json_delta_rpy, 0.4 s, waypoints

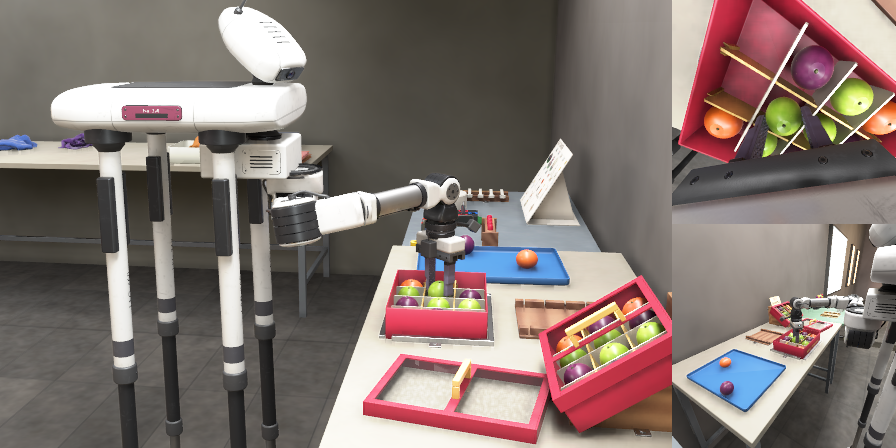R 585 -117 912, 0 0 -100, 68 -73 0, 47. Base. Camera 595 -1858 1481, -13 96 -24, 99 14 -1

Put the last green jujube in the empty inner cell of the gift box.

{"arm": {"position": {"x": 0.3, "y": 0.4, "z": -11.2}, "rotation": {"roll": 0.5, "pitch": -0.1, "yaw": 0.1}, "grip": 0.41}, "base": {"forward": 0.0, "left": -0.2, "turn_left": 0.0}}
